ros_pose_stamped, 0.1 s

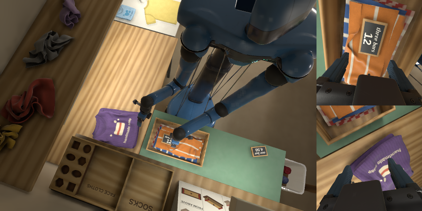R 417 -401 196, 33 -9 -94, 91 -23 34, 85. L 474 -149 125, 7 -1 -100, -100 -1 -7, 92. Base. Camera 605 -232 1398, -26 -8 -96, -29 96 0
right_pose: {position: {x: 0.4168, y: -0.4011, z: 0.1962}, orientation: {x: 0.775, y: 0.607, z: 0.107, w: 0.139}}
right_gripper: {position: 0.0848}
left_pose: {position: {x: 0.4740, y: -0.1491, z: 0.1251}, orientation: {x: -0.710, y: 0.703, z: -0.029, w: 0.023}}
left_gripper: {position: 0.0923}
base: {forward: 0.0000, left: 0.0000, turn_left: 0.000}

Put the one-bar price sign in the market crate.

right_pose: {position: {x: 0.4171, y: -0.4010, z: 0.1962}, orientation: {x: 0.776, y: 0.607, z: 0.106, w: 0.139}}
left_pose: {position: {x: 0.4731, y: -0.1139, z: 0.1413}, orientation: {x: -0.712, y: 0.700, z: -0.035, w: 0.035}}
base: {forward: 0.0000, left: -0.0001, turn_left: 0.000}
